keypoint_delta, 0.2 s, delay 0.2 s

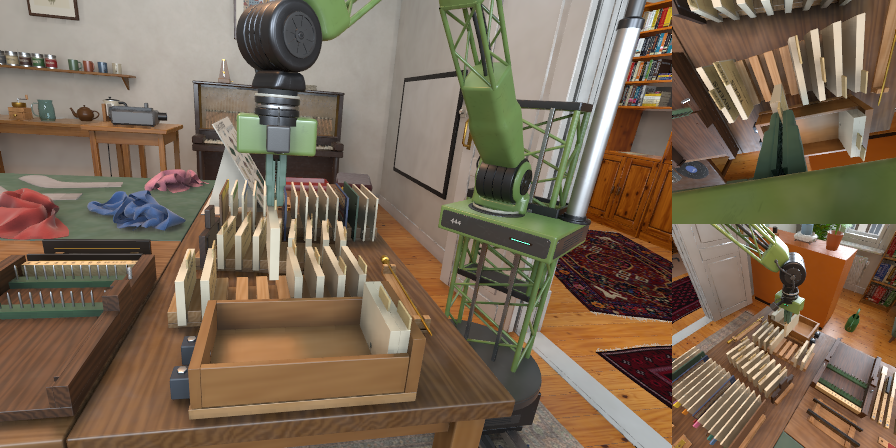R -84 164 553, 0 100 0, 98 0 21, 2. Base. Camera 346, 2 31 95, 100 -7 0

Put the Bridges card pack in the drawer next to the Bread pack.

R582493451504500501496500498 B500500500
